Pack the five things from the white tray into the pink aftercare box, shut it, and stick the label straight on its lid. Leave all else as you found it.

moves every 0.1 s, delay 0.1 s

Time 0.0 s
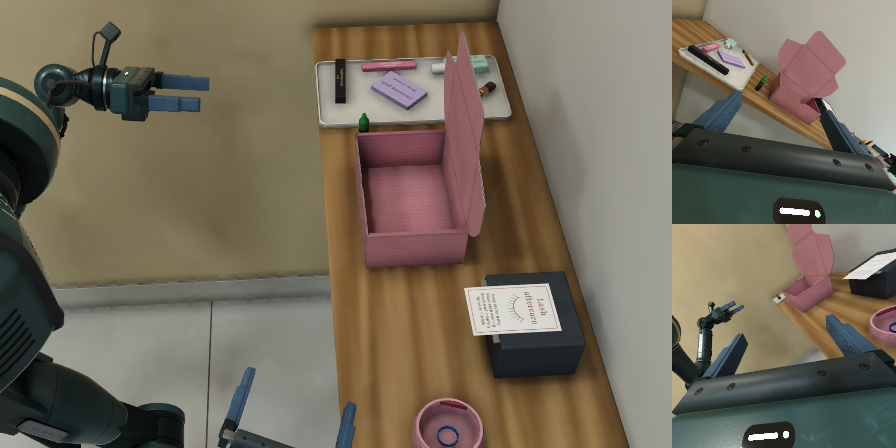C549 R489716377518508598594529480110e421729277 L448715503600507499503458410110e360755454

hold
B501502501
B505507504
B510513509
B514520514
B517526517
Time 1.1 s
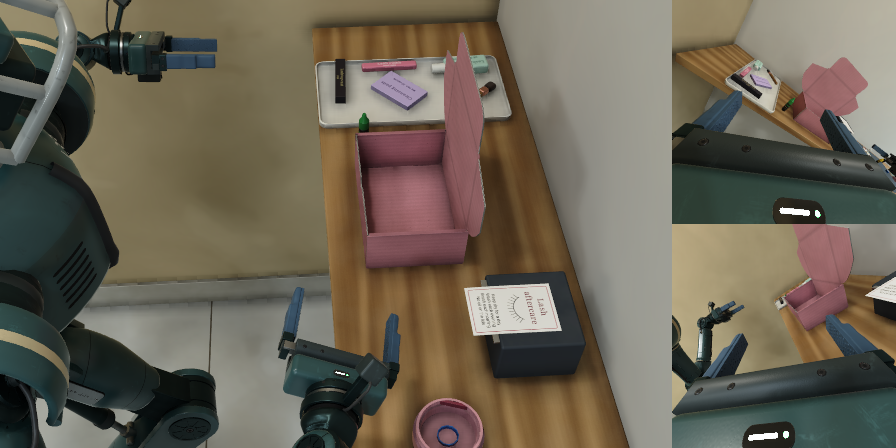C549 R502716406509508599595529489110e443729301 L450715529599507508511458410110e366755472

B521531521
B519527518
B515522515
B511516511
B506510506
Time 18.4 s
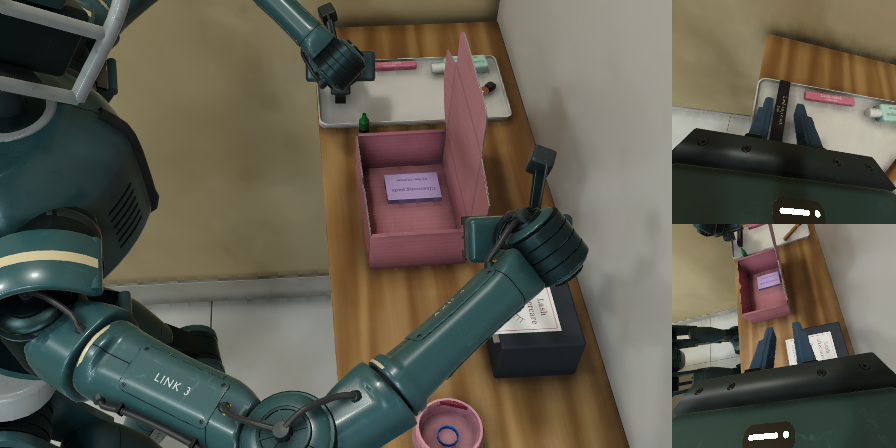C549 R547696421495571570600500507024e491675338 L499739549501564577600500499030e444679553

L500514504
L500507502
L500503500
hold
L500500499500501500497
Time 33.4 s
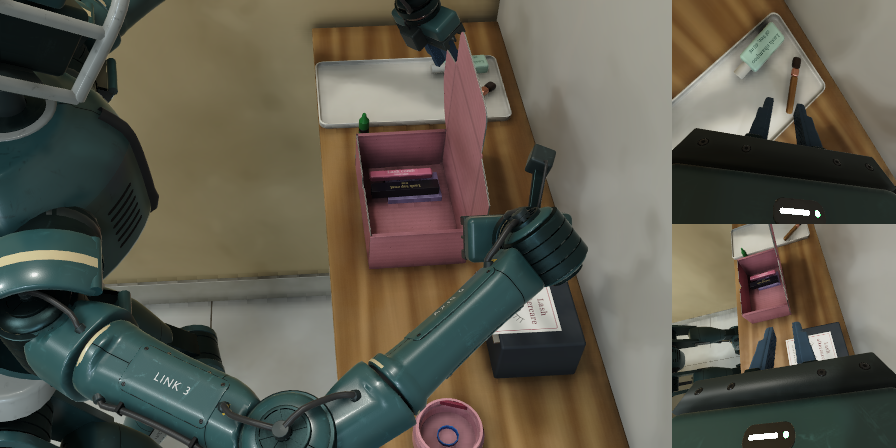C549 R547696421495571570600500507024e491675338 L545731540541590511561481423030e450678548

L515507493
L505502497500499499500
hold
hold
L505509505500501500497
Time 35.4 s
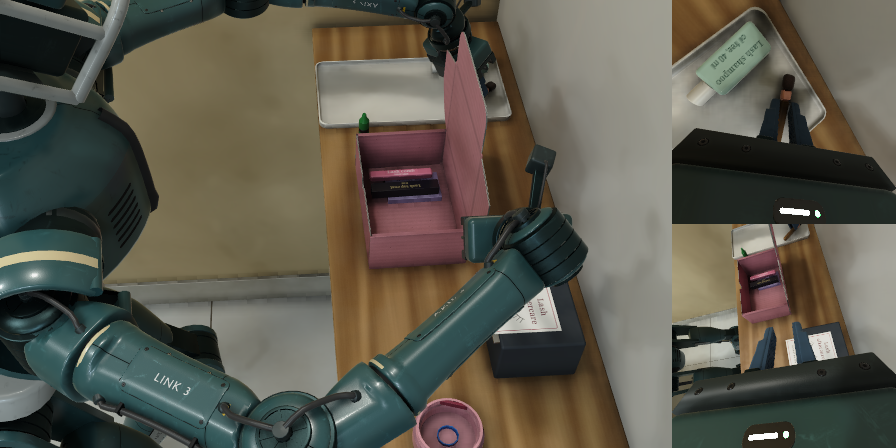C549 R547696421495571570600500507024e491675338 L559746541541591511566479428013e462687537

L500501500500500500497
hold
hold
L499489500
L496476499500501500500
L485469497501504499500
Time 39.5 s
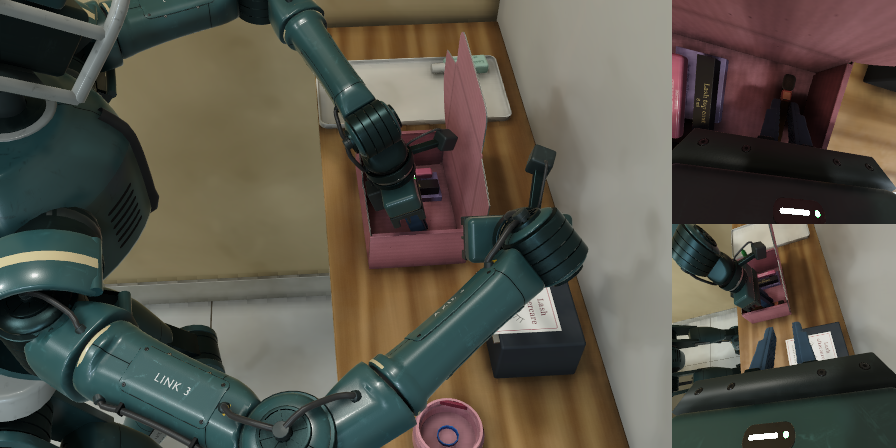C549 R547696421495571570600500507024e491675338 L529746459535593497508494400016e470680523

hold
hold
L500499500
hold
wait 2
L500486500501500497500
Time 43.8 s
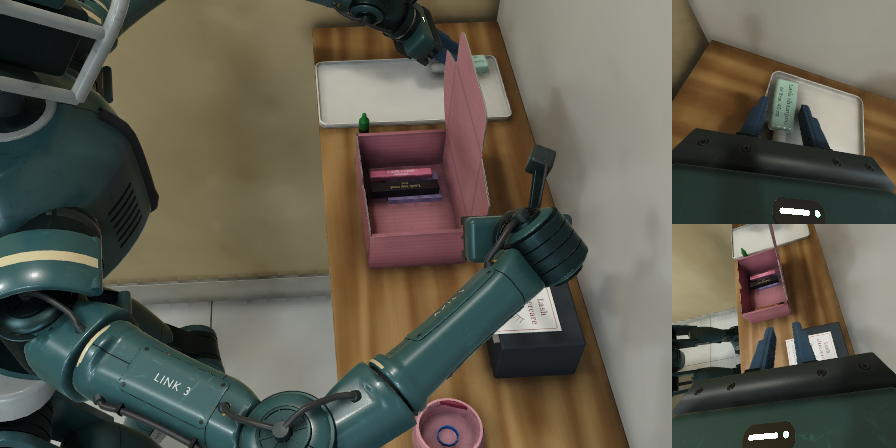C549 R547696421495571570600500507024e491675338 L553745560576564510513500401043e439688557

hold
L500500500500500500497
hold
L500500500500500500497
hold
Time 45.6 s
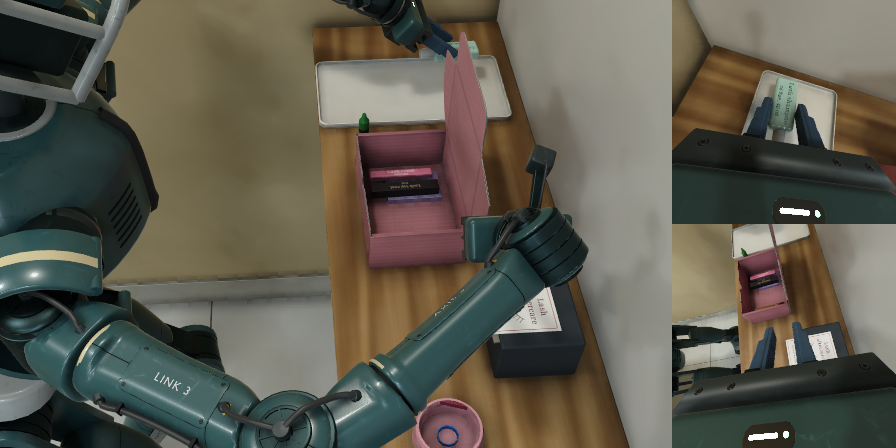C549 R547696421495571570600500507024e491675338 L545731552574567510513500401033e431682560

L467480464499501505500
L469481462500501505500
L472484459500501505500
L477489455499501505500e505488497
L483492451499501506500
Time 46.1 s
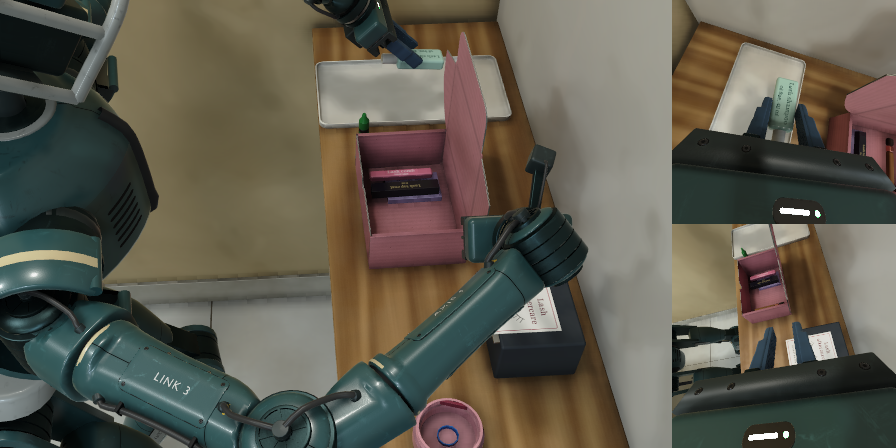C549 R547696421495571570600500507024e491675338 L528721532568573508511501401033e424677563

L489497450499501506500
L495501450499501506500
L500505450499501506500
L503507450499501505500
L505508451499501505500e536493475
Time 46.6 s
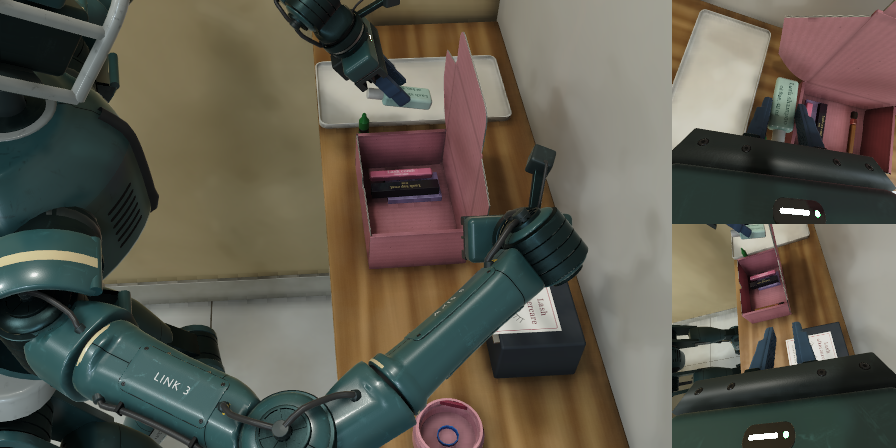C549 R547696421495571570600500507024e491675338 L523719506560580506510500400033e437672556

L505508452499501505500e535493472
L505507452499501505500e534495469
L505508452499501505500
L505507456500502504500
L503506464500501504500
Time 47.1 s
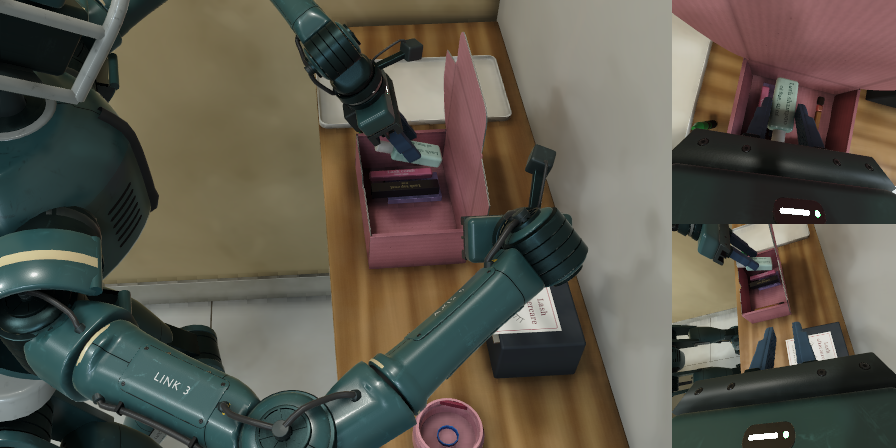C549 R547696421495571570600500507024e491675338 L526724480553585504508500400033e456670541

L502503479
L501501493
hold
hold
L504512501499501504500
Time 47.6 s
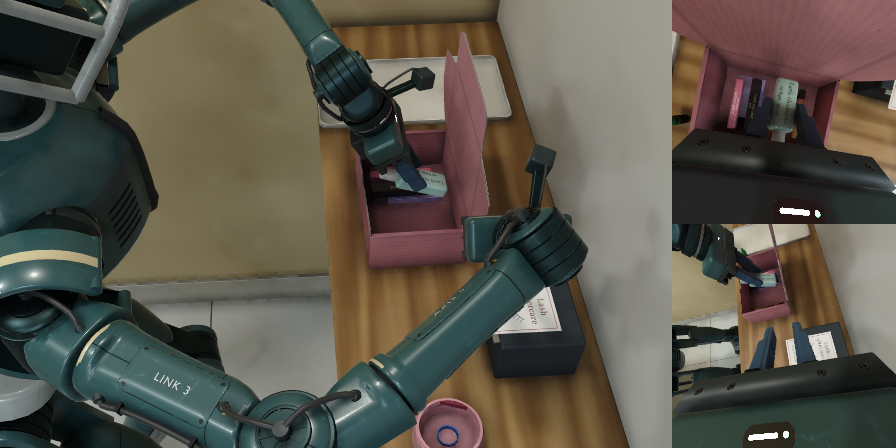C549 R547696421495571570600500507024e491675338 L527725470550587504508500400033e463670533

L508525501499501509500
L510533502499500512500
L508532501499500511500
L502525501500500506500
L496518500500500502500
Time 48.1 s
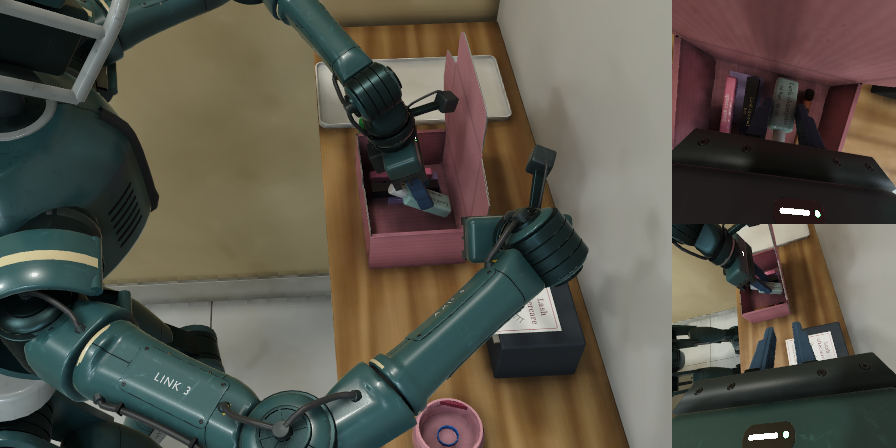C549 R547696421495571570600500507024e491675338 L531736471538593503507500400033e466677529

L493514500
L492514500500500500508e499503502
L495509500
hold
L500500500
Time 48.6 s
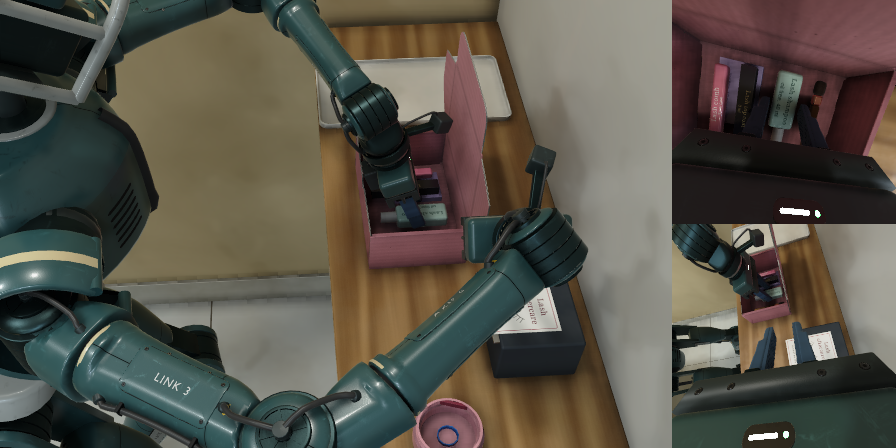C549 R547696421495571570600500507024e491675338 L528745470535594502507500400042e466680530

hold
hold
hold
R496506505 L500486500500500498500
R492512510 L500471500500500495500
R493518514 L500460501501500493500
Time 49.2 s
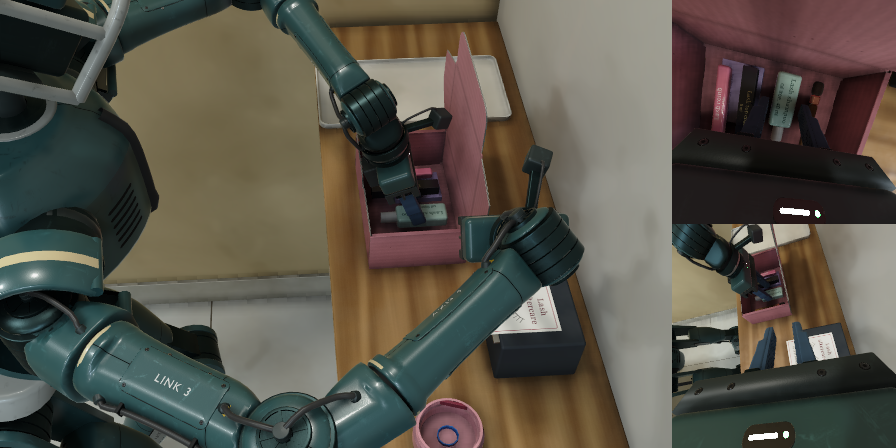C549 R546698423495571570600500507024e491675338 L528742470537593502507500400042e466679530

R499521517 L500459505501502493497
R504519516500499500500 L501466519500508495500
R507514512 L501476532501514498497
R505507507 L501484539501517499500e474496530
L501489539501517500500
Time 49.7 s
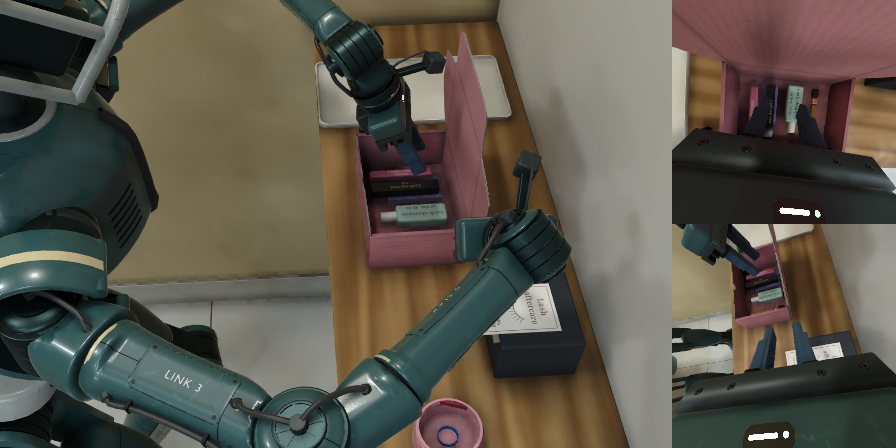C549 R546706430495571570600500508024e493679341 L528725478544590499496501400037e458671539

L501491539501517501500
L501491539501518501496
L500491539502518501500
L500491539502518501500
L500491539501518501500
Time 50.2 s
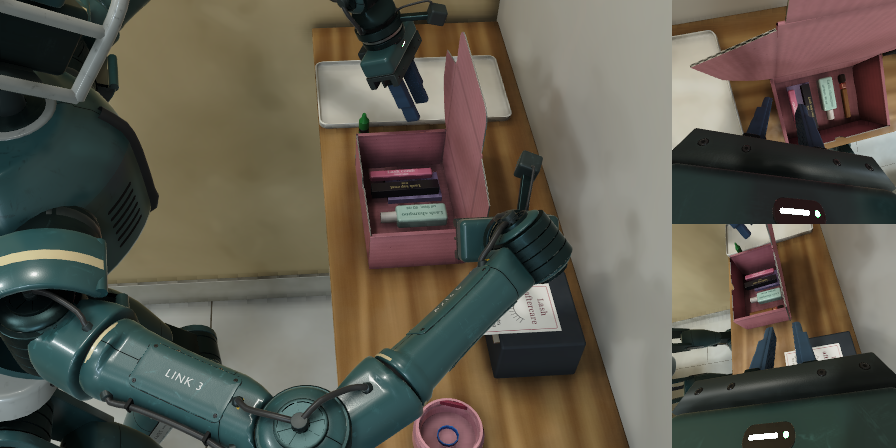C549 R546707430495571570600500507024e493679341 L528720499541590486464502407033e445673551

L500491539501518501495
L500491538502518501500
L500491537502518500500
L501491535501518501500
L502491531501518501497
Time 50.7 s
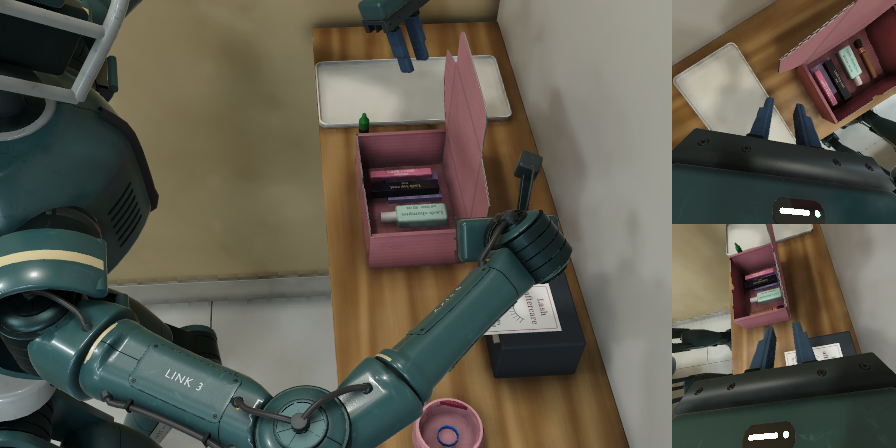C549 R546707430495571570600500508024e493679341 L528714522531592475433502426028e439675556

L503490525502518501500
L504489520502518500500
L506488512502518500500
L507488504502518501500
L510486493502518501500
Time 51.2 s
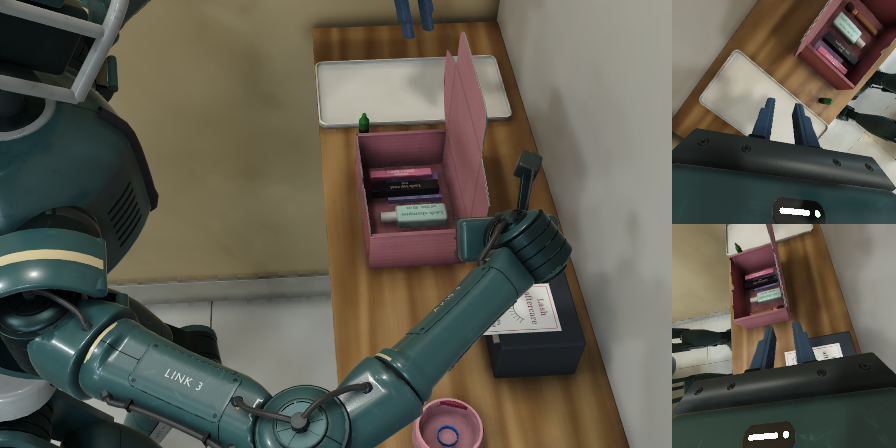C549 R546707430495571570600500507024e493679341 L531708533520593468412502452025e445673552

L512485483501518501500
L513484474501518501500
L514484469502517501500
L513486469501515501500
L511488474501513500500
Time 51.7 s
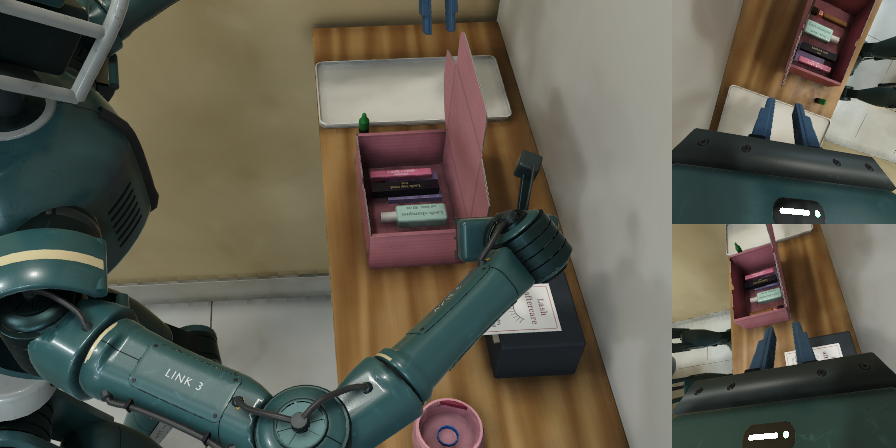C549 R546707430495571570600500508024e493679342 L538699521506594466401501483025e460668536

L507494485501508500500
hold
L500500501
hold
R501501501 L500501500500500500495
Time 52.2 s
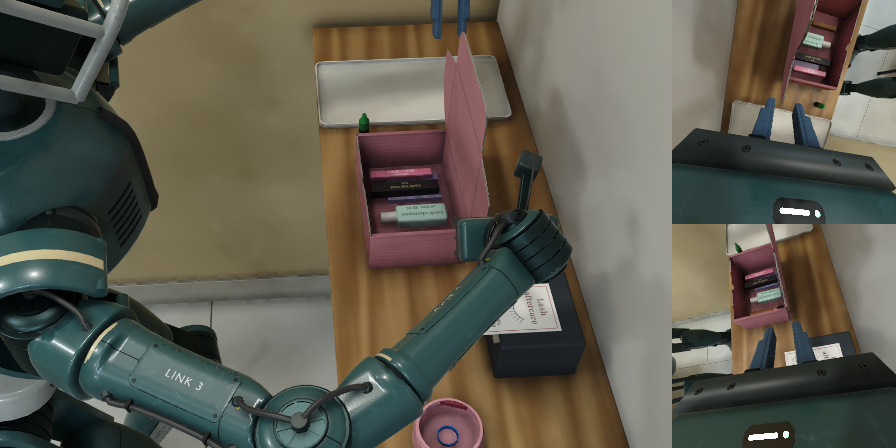C549 R546707430495571570600500508024e493679342 L540697516503594466400500493025e466665525

R504505506 L501507497
R506510511 L502514495500499500495
R505513514 L502518494
R501514514 L502518494500500500497
R500513513500500500500 L501516494
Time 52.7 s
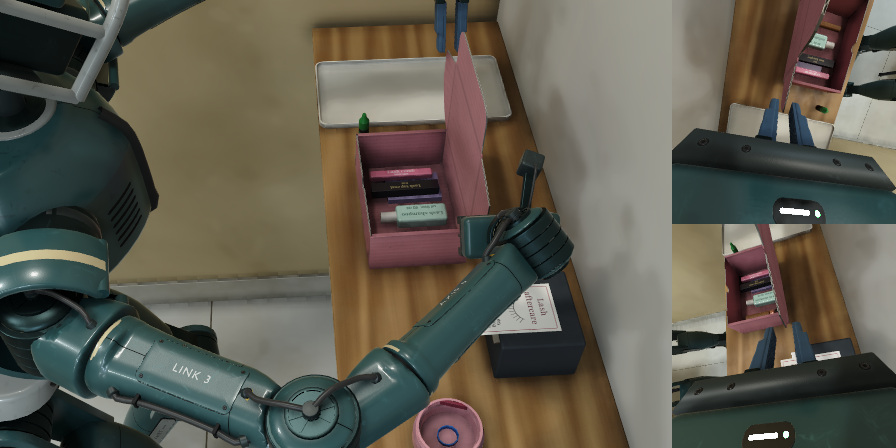C549 R548710434494571570600500508024e495681345 L540702514503594466400500492016e466668528

R499513512500500500495 L501515494
R500512512 L501514495
R499511510500500500495 L500513496
R500507506 L500508497
R500502502
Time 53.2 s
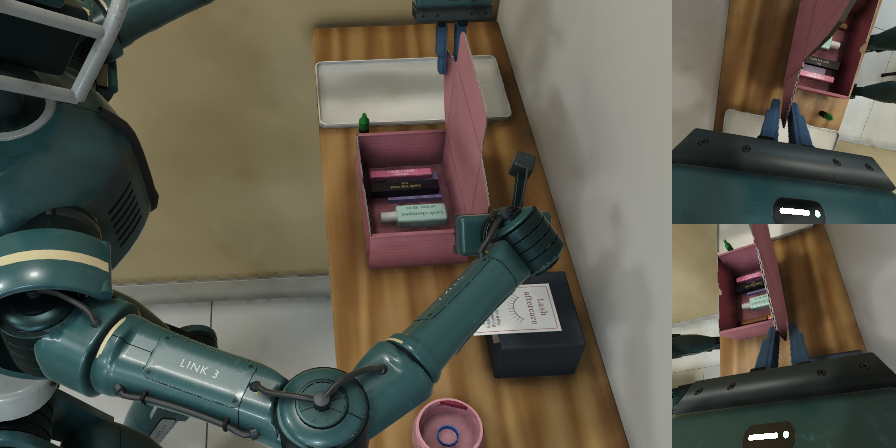C549 R547718441494571570600500508015e497683349 L541711511503594466400500493013e465672530

hold
R500499500500500500495 L500500500500500500496
hold
R500500500500500500497
L500500500500500500497
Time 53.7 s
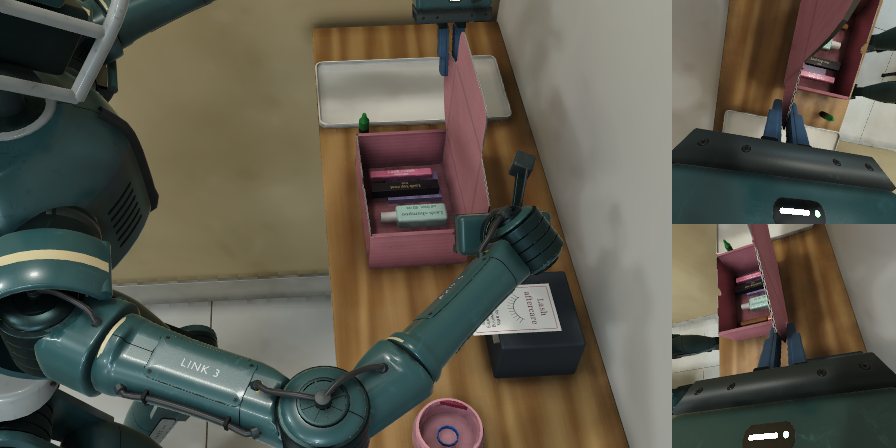C549 R548718441494571570600500508010e497684349 L541711511503594466400500493007e465673530

R500500500500500500497
L500500500500500500497
hold
hold
L500500500500500500505
R500500500500500500505
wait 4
R497500500500507500500 L498500500500493500500
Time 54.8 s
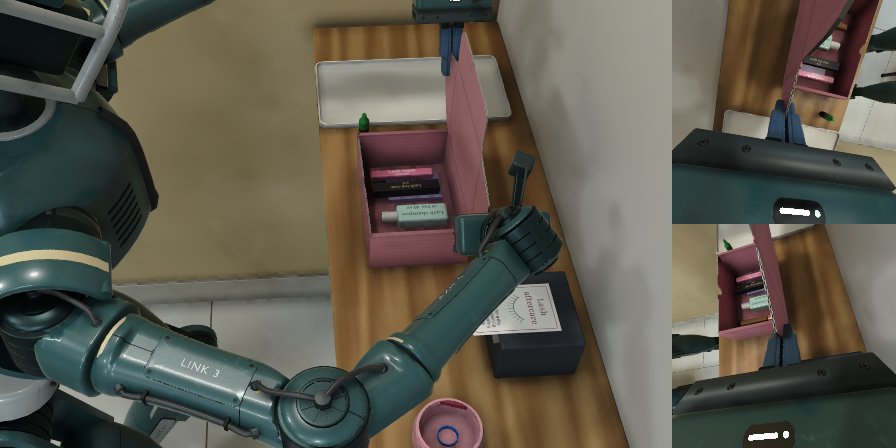C549 R547718441494571570600500508001e497684349 L541711511503594466400500493001e465673530

R494501500499514500500 L495499499500486500500e486498520
R492501500499517501500 L493499498500483500500e484497522
R493501501499518501500 L493499498499482500500
R493501501499518500500e493485488 L494499498499482500500
R493502502499518500500e493482490 L494499498499482500500
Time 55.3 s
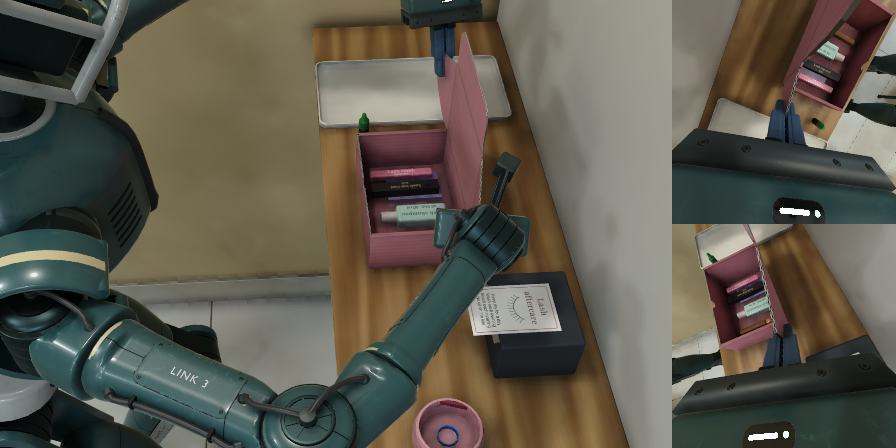C549 R545717441511571570599500485001e494681342 L538711510510594468405500470001e459672539

R493502502499518501500 L494499497499482500500
R493502503499518501500 L495499497499482500500
R494502503499518501500 L495499497499482501500
R494502503499518501500 L495499496499482501500
R494503504499518501500 L495499496499482500500
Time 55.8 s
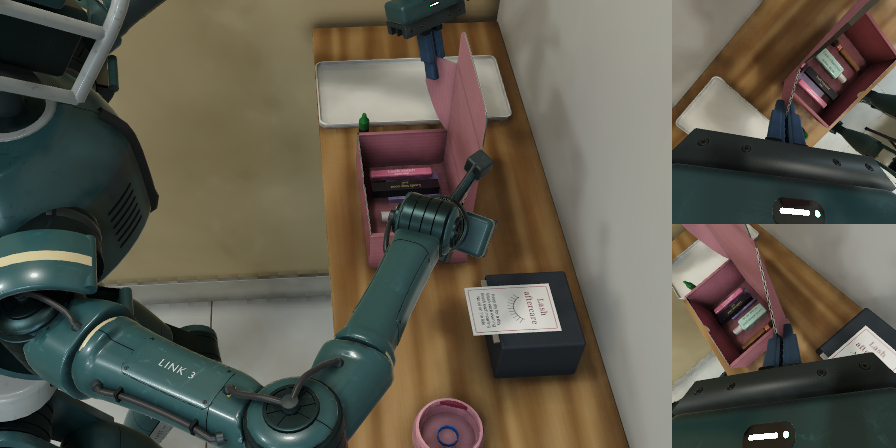C549 R541717442532570564590499456001e491672339 L535711509520594472418500443001e452671545

R495503504499518501500 L495499496499482500500
R495503504499519501500 L496499495499482501500
R496503505499519501500 L497499495499482501500
R496503505499518501500 L497500495499482501500
R497503505499518501500 L496500495499482501500
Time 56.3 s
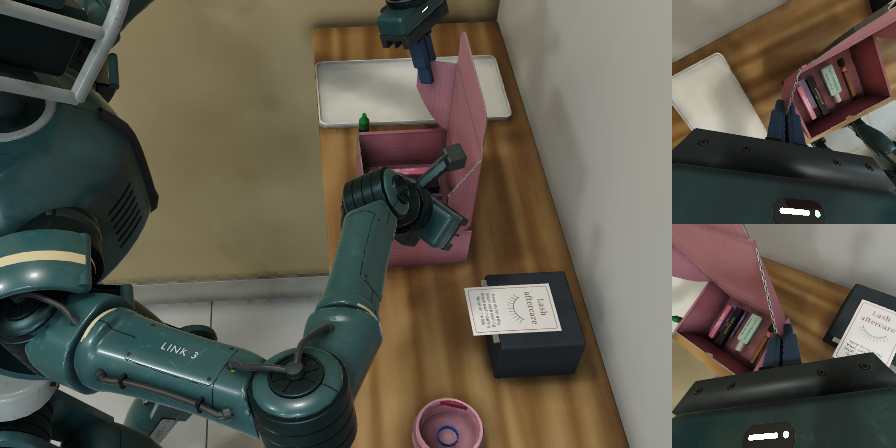C549 R538717445552570548568500427001e493667345 L533711506529594481444501417001e449669548

R497503506499518501500 L497499495499482501500
R497503506499518501500e508493528 L497499494499482501500
R498503506498519501500 L498500494499482501500e502491496
R498503506498519501500 L498500493499482501500
R498503505499518500500 L498500493499482500500
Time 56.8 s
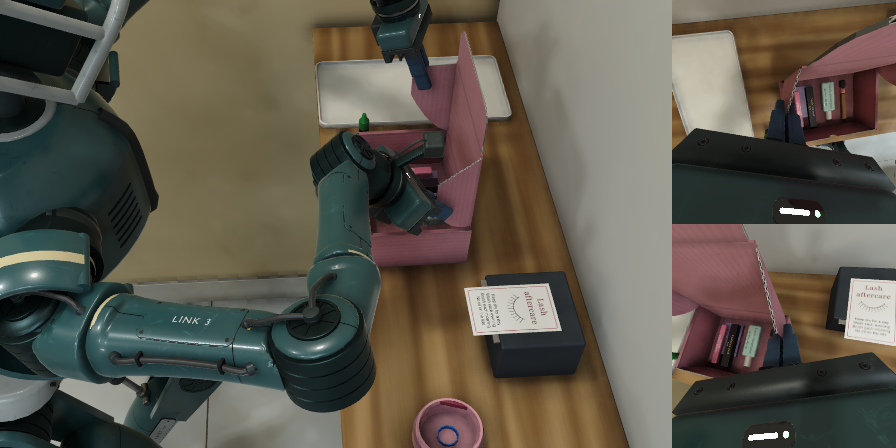C549 R536717449565570529540500408002e497664358 L531711503534594492475501403001e449666547

R498503505499518499500 L498500493499482499500
R498504505499518497500 L497501493498483498500
R497506505500517495500 L495502494498484495500
R496508503500514491500 L492504495499487491500
R495510502500510487500 L491505497499491488500
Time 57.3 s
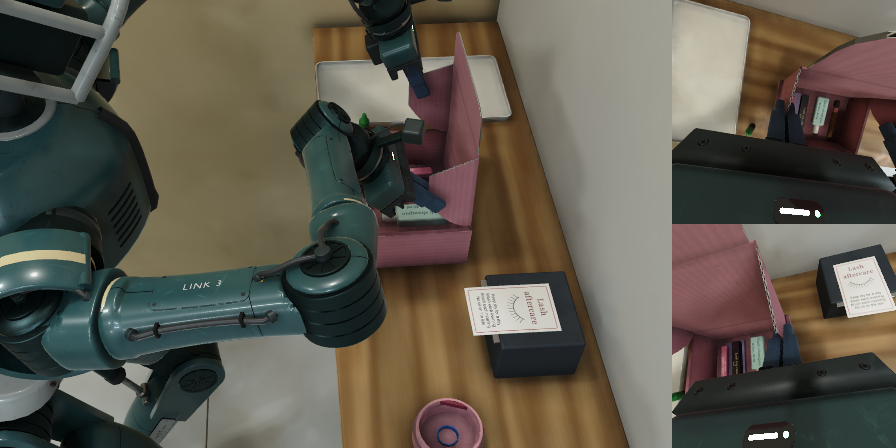C549 R534717452573567510513501401002e499664374 L530711500539592502504501400001e449663546

R494511500500507485500 L490507498499494485500
R494512499500504484500 L490508499499497484500
R495513498500503484500 L490509500500499483500
R495514497500502484500e498505525 L490510500501499483500
R496513497499502484500e496499528 L491510501500499484500
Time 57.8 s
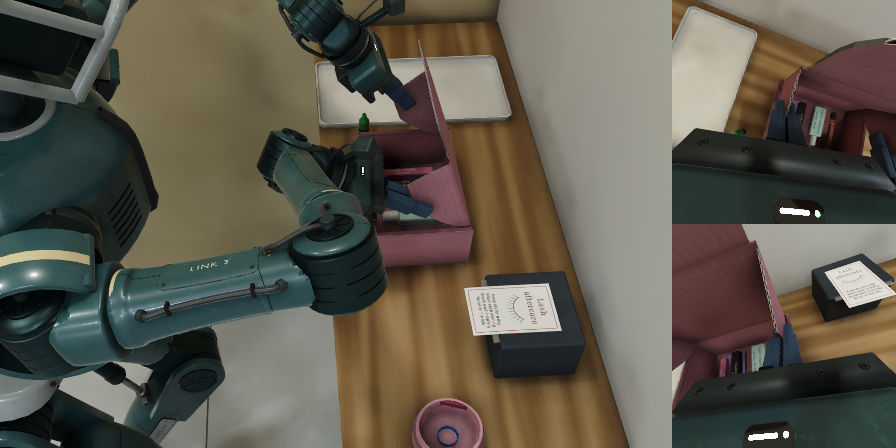C549 R530721453591541503501504400002e500668385 L524716498564576508515498401001e442667552

R496512497499502486500e495500528 L492509501500500486500
R498508497499503493500e497502517 L495505501500500492500
R500505497e499502507
R501503497499502501500
hold
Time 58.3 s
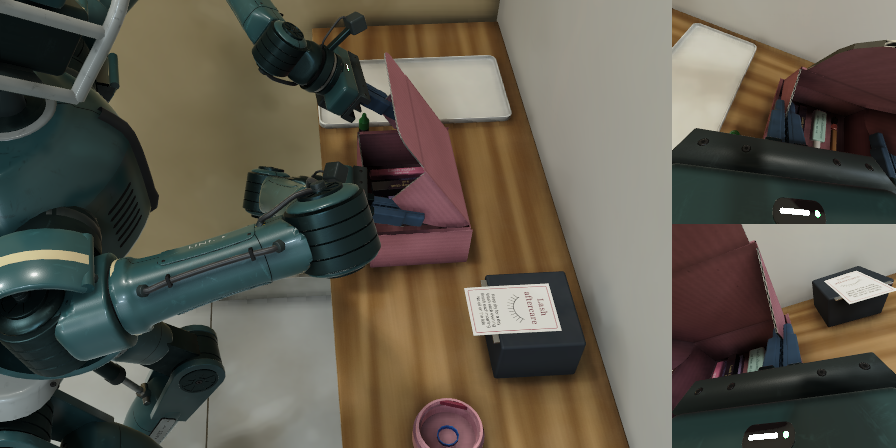C549 R528725453598522504503505400002e498667395 L521719498578562509514496401001e438673556

hold
L501500501499500500522
hold
R501503499 L500500500
hold
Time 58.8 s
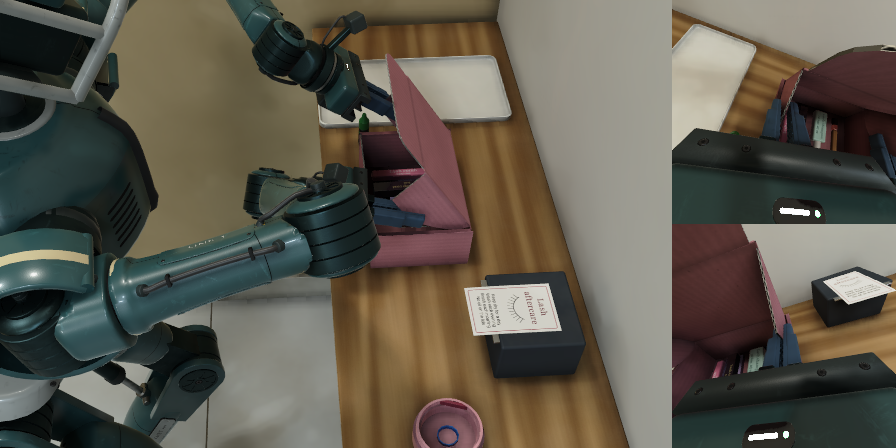C549 R529725453598521503502505400002e498667395 L521719498579561509514496401010e438673556

L499499500
L491493499e496493500
L482486498
L478480501500503501500
L480477506501506501507
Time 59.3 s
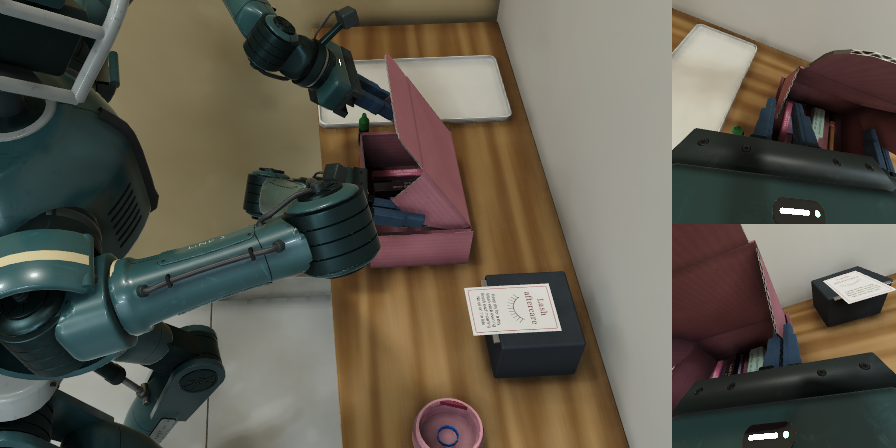C549 R529725453598521503502505400002e498667396 L517716497579561509515495401023e436671557

R500501500 L489478513502511502500
R500500501 L498481518503516503511
R500500502 L504481522503519502500
R500499502 L505482522503519502505
R500499503 L505482522503519502500
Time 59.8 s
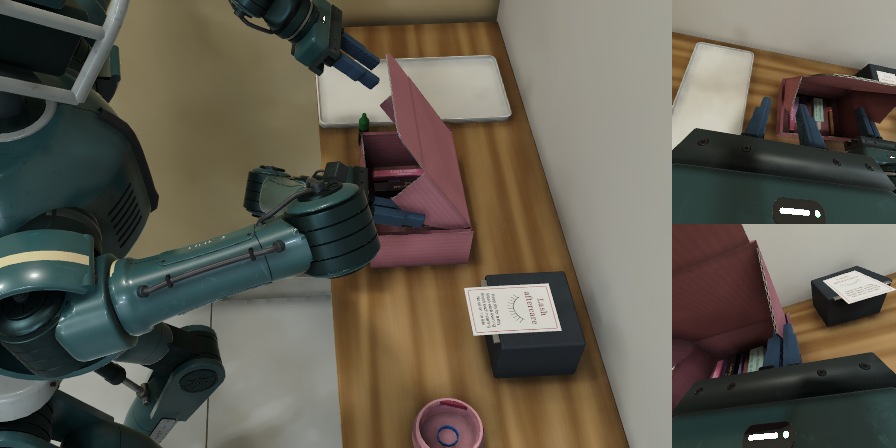C549 R529725453597522502501505400001e498667396 L512705505576564493492499400036e419670563

R501498503 L505483519503519502504
L506483515503519502500
L507483511504519502504e504494498
L510484504504519503500e512490496
L512485498503519502504
